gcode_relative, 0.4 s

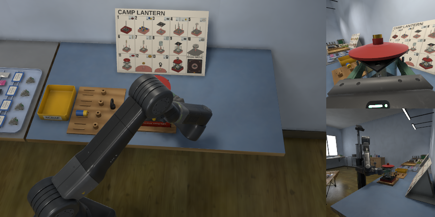R 646 -68 915, 44 90 0, 90 -44 0, 88. Camera -192 -496 2067, 55 26 -80, 39 -92 -3

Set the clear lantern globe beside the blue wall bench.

G91 G1 X0.0 Y-0.1 Z54.4 A0.0 B0.0 C0.0 S78.4
